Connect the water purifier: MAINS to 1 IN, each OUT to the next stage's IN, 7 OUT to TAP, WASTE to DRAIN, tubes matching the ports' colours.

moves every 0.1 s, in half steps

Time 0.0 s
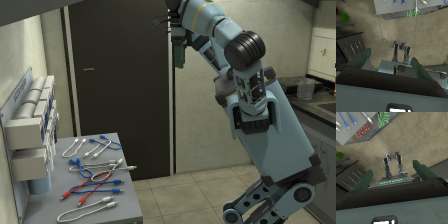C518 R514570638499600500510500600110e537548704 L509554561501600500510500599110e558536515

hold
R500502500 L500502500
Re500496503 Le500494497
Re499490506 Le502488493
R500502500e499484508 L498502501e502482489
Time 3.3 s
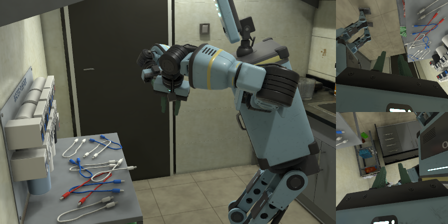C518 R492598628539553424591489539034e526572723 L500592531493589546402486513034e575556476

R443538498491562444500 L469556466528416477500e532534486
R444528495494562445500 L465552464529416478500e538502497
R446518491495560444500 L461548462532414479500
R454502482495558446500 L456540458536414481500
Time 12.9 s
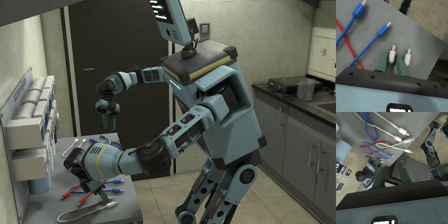C518 R429641629515573434565543562034e457602734 L438685545539589524552500415025e487620506

L502514499
L500510500
hold
hold
hold
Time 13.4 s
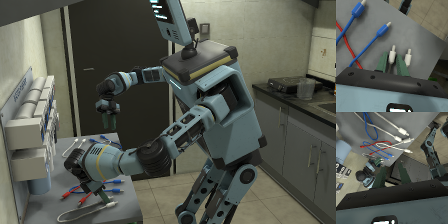C518 R429641629515573434565543562034e457602734 L438685545539589524552500415025e487620506

R499500498500500500540 L500510500500500500475
R499500498500500500540
R497500500500500500540
R498500501500500500540
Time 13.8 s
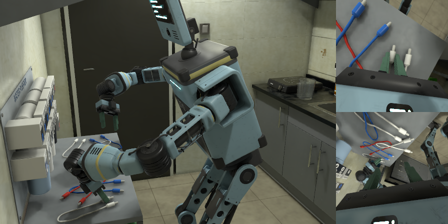C518 R429641629515573434565543562073e457602734 L438685545539589524552500415014e487620506

R500500500500500500534
R499500498
hold
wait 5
L502508499
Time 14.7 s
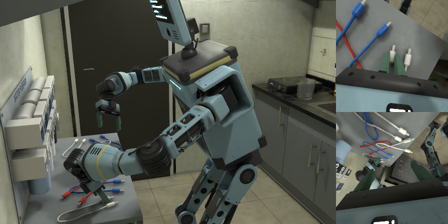C518 R429641629515573434565543562099e457602734 L438685545539589524552500415013e487620506

L502502499
L502494499
L501482502498498501500
L498468504500494500500
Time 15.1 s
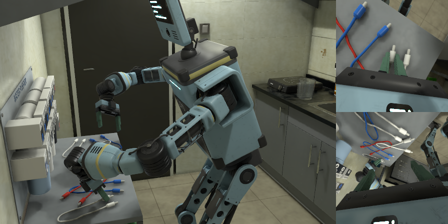C518 R429641629515573434565543562099e457602734 L438682545538589524553500415013e488620505

L495460506500488500500e499480488
L490452507500482500500
L488442511499476498500
L485436514500468497500
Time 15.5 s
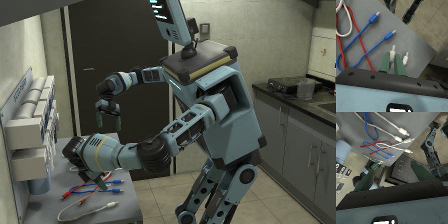C518 R429641629515573434565543562099e457602734 L436671547535589529566499425013e488616503

L480428517499460498500
L478424517499454498500
L470418517499444498500
L465416516500436497500e501468484
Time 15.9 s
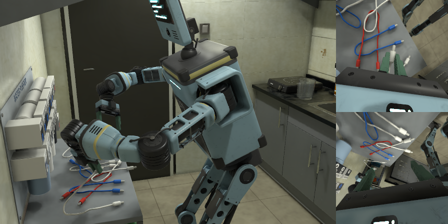C518 R429641629515573434565543562099e457602734 L430654551523589539589498454013e488611500

L460416517499432496500e499464486
L456412515499428496500
L456414511499428496500
L454410505500426497500
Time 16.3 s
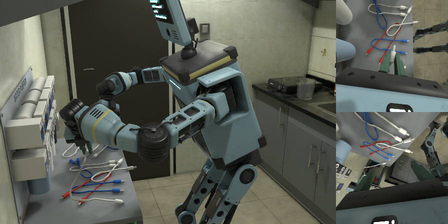C518 R429641629515573434565543562099e457602734 L420635554502589545600495507013e488603497

L453408500502424496500
L455408496502424496500
L457406492502422496500e495448496
L459406488502420496500e494442499
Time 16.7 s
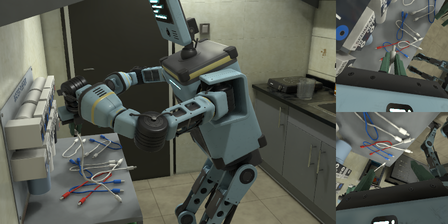C518 R429641629515573434565543562099e457602734 L410614552478589540579492560013e486594496

L468416491502422496500
L478428497503424498500
R496500498 L486442505503426498500
R491496494 L497454512503428498500
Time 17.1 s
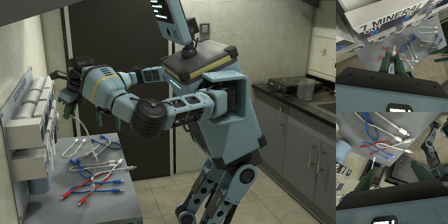C518 R428641629515573434565543562099e457602733 L406600552461589524534489593013e485584498

R481490484 L503476518503434498500
R469490476 L507492520504442499500
R464498465500504493500e467504462 L511512522504450499500e490492510
R465510456498508484500 L515528524503458498500e492498509
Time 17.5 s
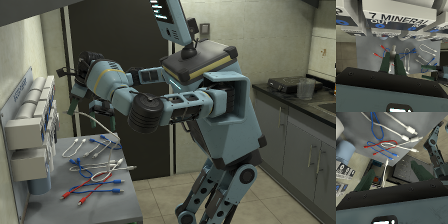C518 R422640622517572433568540561099e452602728 L408599557455589509493487599013e482580500

R472528453495512474500 L518540527502468499500
R484546452491518464500 L517544530502476499500
R498562454485522454500 L515548524502482499500
R507568460483526448500 L511544514502488499500
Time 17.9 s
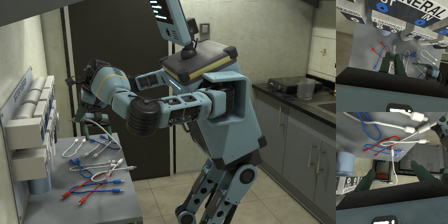C518 R419651612527560425585521548099e448611718 L412609562454589502476486596013e480583502

R509562466484524452500 L505538506
R507548472484520462500 L501530502
R504532482487514472500 L500522500500500500500
R503520490492510483500 L500512500
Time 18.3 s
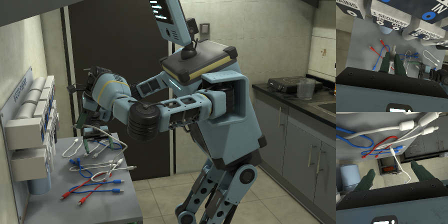C518 R421660607531544415594502535099e450622714 L412615563455589501475486596013e481587502

R501510494497506492500 L500506500
R502504499499502498500
R500500500
hold
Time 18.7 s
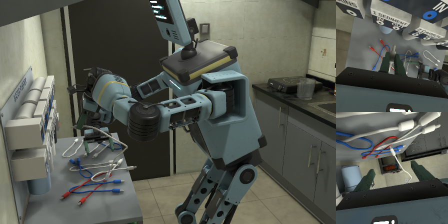C518 R421661607530542415594500533099e451624714 L412615563455589501475486596013e481588502

R502500499501498502460
R504504489505492504460
R510510477509486508460
R518518457518474517463e464482445
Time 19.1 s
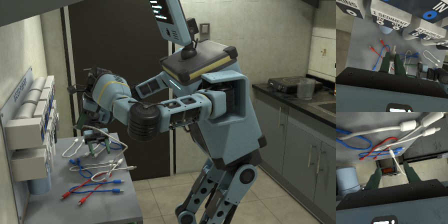C518 R422663603535548419591503541054e449623711 L412615563455589501475486596013e481588502

R526528438525462526500e452476416
R528532424527454532500e451476394
R532540423527454532500e459480386
R528540431520464527500
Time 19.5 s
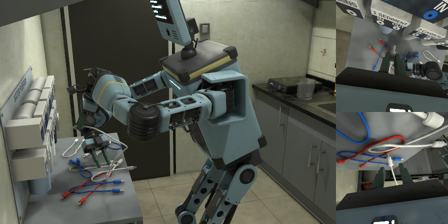C518 R429670587544570444571511569038e439619689 L412615563455589501475486596013e481588502

R526540445513474520500
R524538462507486512500
R518530474
R512522486
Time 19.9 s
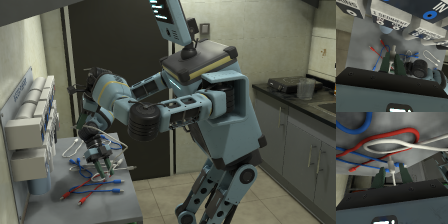C518 R433678579543576451564513576038e439620677 L412615563455589501475486596013e481587502

R507512492
hold
R500502500
hold
R500500500
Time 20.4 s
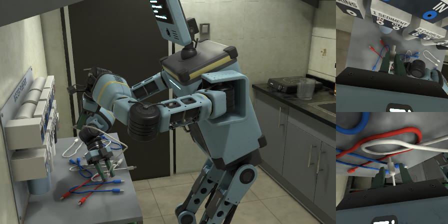C518 R434679579543576451564513576038e439621676 L412615563455589501475486596013e481587502

R500500500500500500462
hold
hold
hold
